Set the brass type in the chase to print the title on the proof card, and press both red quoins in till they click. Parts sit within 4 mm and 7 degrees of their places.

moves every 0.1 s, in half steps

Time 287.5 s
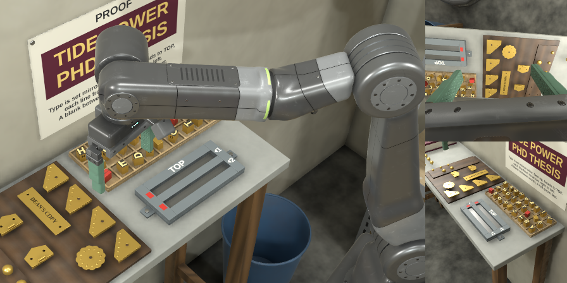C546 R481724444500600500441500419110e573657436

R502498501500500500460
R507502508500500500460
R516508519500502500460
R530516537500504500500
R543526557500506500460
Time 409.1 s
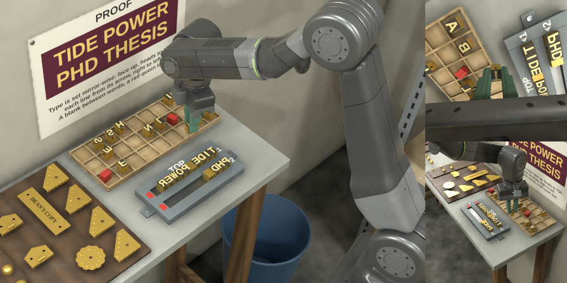C546 R511776522500600500535500406015e565664468

R512498424500580500500
R512498424500582500500
R512498424498582499500
R512500424498580499500
R510504430500576500500
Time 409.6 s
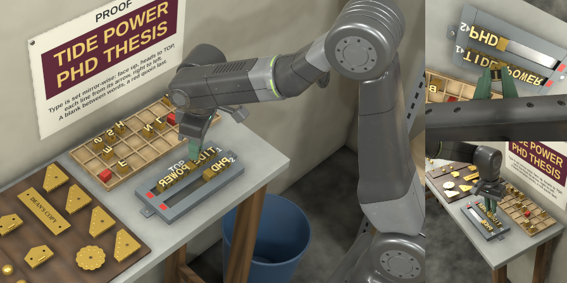C546 R513776502501600500462500408015e571660458

R511506438500568500500
R509508454499550502500
R506508472499532502500
R502504487
R501500496500504500500
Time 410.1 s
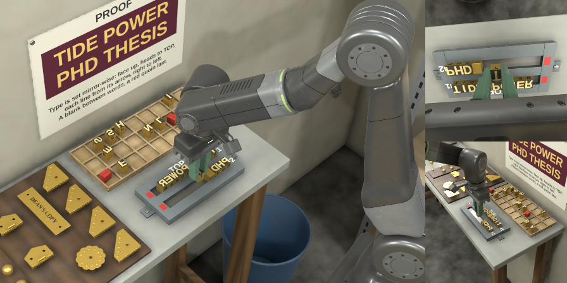C546 R515778491500600500429500430015e573658453

hold
hold
R503514500
R503528500
R500530500
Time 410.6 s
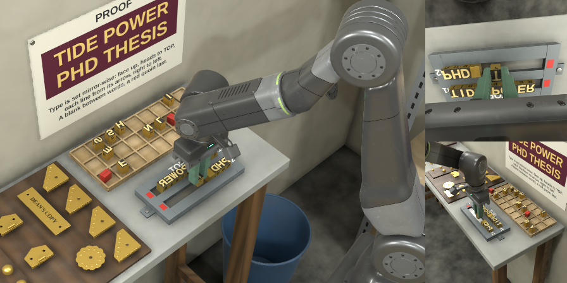C546 R515782491500600500429500430015e571659454

R500522500
R501514498
R503508500
hold
R502500501
hold
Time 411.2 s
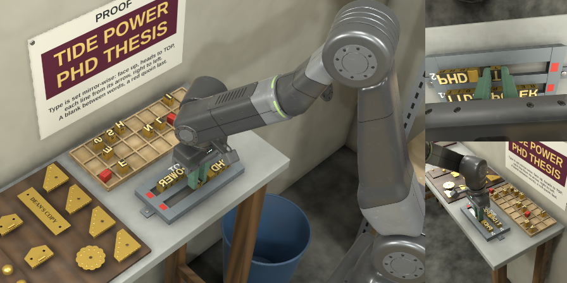C546 R515785491500600500429500430015e568660455

hold
R501498498500500500510
R501498498500500500506
hold
hold
hold
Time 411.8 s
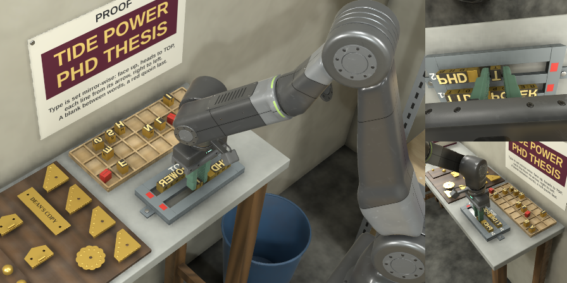C546 R514785491500600500429500430021e568660455

hold
R503498500
R503484500
R499470502
R490470510502502501500
R475480524
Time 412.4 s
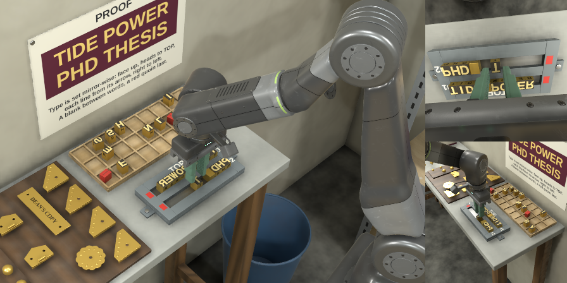C546 R513780492500600501428500430021e570659454

R452486544505504504500
R430490560505506506500
R416494572507506508500
R409496582508508509500
R404498586510508507500
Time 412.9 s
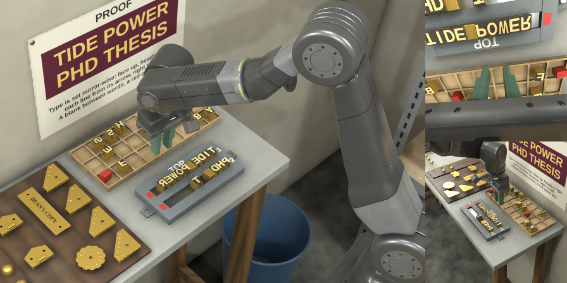C546 R492778511495600506424500435021e559666461

R405500584510508507500
R413504577508506509500
R424506568507506508500
R445504551506506505500
R463502533505504504500
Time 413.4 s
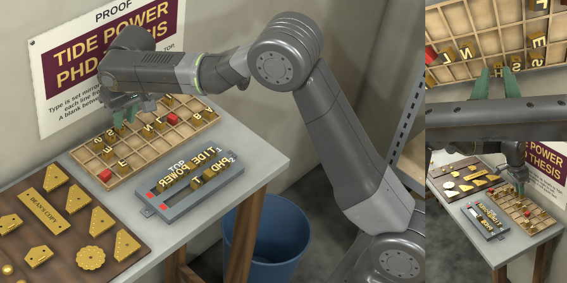C546 R472780528491599513421500439021e544679471

R485498514
R496500505
hold
hold
R502510497502502501500
R501522496502504501500
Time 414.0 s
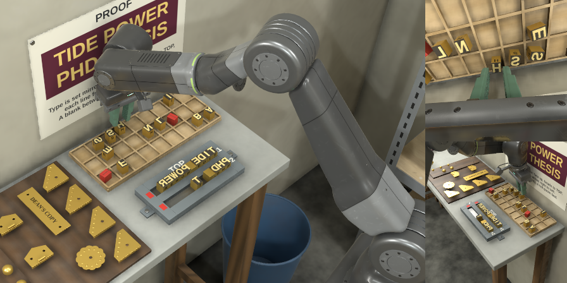C546 R471781529490598514420500440021e543680472

R501524496
R501516498
R503508500
hold
hold
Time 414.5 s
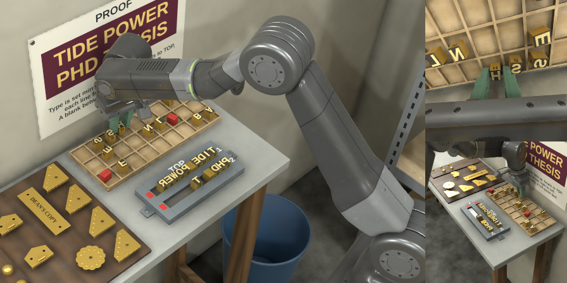C546 R471785529490598514419500441021e541682472

hold
R503498500500500500479
hold
hold
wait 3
R500486500
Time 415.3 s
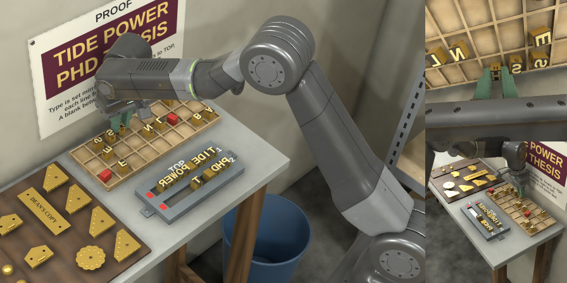C546 R471785529490598514419500441015e542682472

R500466500
R508456493
R519464482500498500500
R534476461500496500500
R553484439500494500500
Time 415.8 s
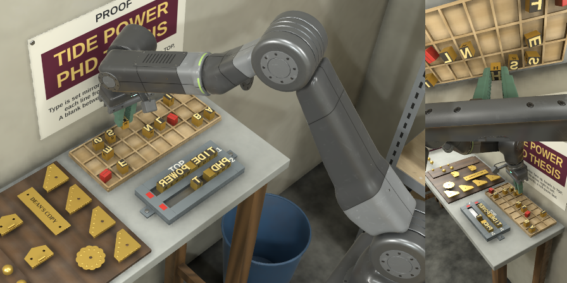C546 R474777525490598514420500440015e547676469

R570488420500494500500
R579492407498492499500
R584496403498490499500
R584498403500490500500
R580502405500492500500
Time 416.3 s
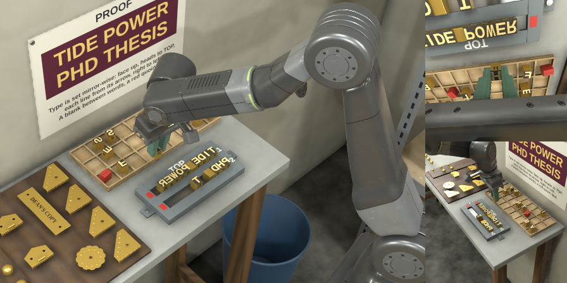C546 R494776501488598514425500433015e564662455

R575506413498492499500
R561510431498494499500
R543510452498496499500
R523506472
R510502490
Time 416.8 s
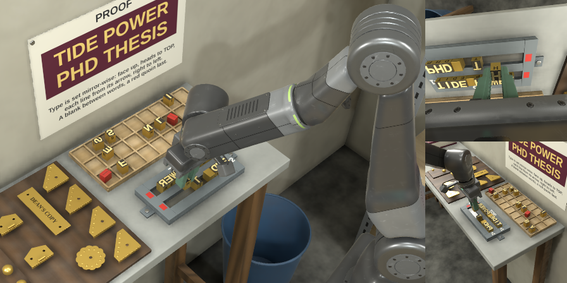C546 R508778485488599513428500430015e575657448

hold
hold
R500498500
R500506500
R500520500
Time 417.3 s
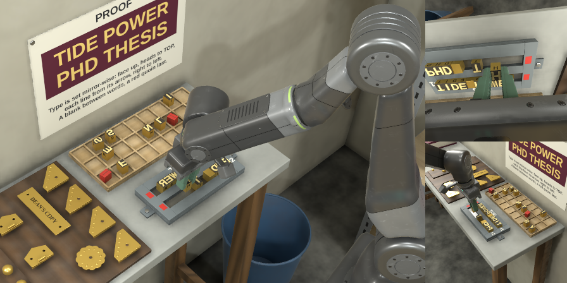C546 R508779485489599512428500430015e575657448

R500528500
R500526500500500503500
R503518500
R502512501
R500506500
